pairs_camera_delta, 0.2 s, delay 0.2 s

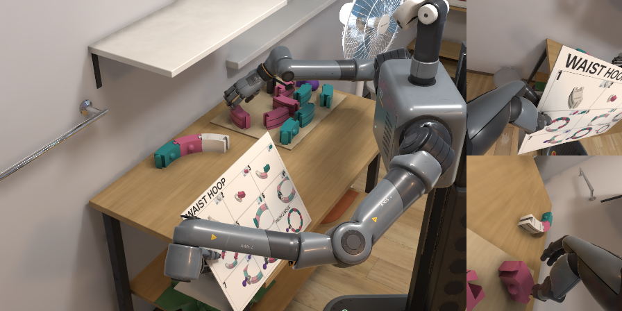R 24 -186 2206, -32 44 84, -80 35 -49, 50, tips 17 14 124, 27 80 125, 6 80 125, -16 80 121. L -50 242 1513, 68 9 73, 73 -18 -66, 0, tips 17 -40 124, 24 -53 126, 6 -54 124, -13 -54 120. Camera 1205, -2 -82 -57

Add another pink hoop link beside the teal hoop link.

R: position x=+7 y=+9 z=+16 rotation rx=+3.1 ry=-0.7 rz=+2.4 grip=+1 thumb thumb_x=+0 thumb_y=-1 thumb_z=+0 index index_x=+0 index_y=+0 index_z=+0 ring ring_x=+0 ring_y=+0 ring_z=+0 | L: position x=+0 y=+0 z=+0 rotation rx=-0.2 ry=+0.0 rz=-0.1 thumb thumb_x=+7 thumb_y=-33 thumb_z=-17 index index_x=-2 index_y=+20 index_z=-9 middle middle_x=+0 middle_y=+5 middle_z=-2 ring ring_x=+0 ring_y=+4 ring_z=-2
